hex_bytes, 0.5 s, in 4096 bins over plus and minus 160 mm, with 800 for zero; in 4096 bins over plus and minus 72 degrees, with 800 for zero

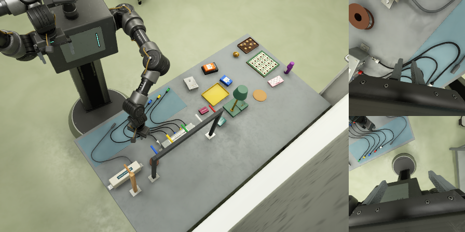R -424 954 787, 0 100 0, -88 0 -48, 110. L -91 1418 633, 1 100 0, -90 1 44, 22. Camera 1477, 6 88 47, 100 -7 0

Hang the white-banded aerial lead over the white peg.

800800800800800800000A17B9175A7FF807E03CBA
